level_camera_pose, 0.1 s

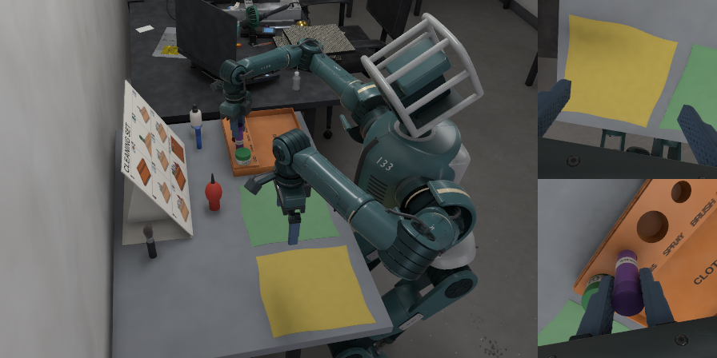R -77 999 1341, 6 100 0, 47 -3 88, 26. L 56 860 824, 0 100 0, -19 0 98, 110. Base. Camera 1107, 1 67 75, 100 -2 0
R481750585506600500547497588026 L514715456500600500481500598110 B500500500

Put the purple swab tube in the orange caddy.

R481753585506600500547497588023
